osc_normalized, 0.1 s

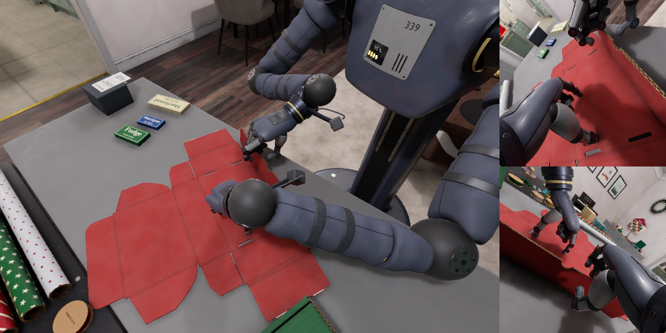R 442 -37 56, 38 -1 -92, 92 -3 38, 26, tips 16 19 107, 16 75 108, 6 44 75, -10 40 66, -21 39 59. L 550 48 16, 1 -1 -100, -5 100 -1, 56, tips 15 2 124, 15 -92 125, 6 -45 63, -10 -43 57, -22 -42 52. Base. Camera 644 337 526, -28 -59 -75, -88 47 -5

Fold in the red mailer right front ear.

[-0.009, -0.047, 0.009, 0.001, 0.011, 0.034, 0.27, -0.003, -0.031, 0.031, -0.003, 0.040, 0.047, 0.000, 0.000, 0.000, 0.000, 0.000, 0.000, 0.000, 0.000, 0.000, 0.000, 0.000, 0.000, 0.000, 0.000, 0.000, 0.16, 0.000, 0.012, 0.000, 0.000, -0.010, 0.000, 0.000, 0.000, 0.010, 0.000, 0.004, 0.010, 0.004, 0.003, 0.010, 0.000, 0.000, 0.000]
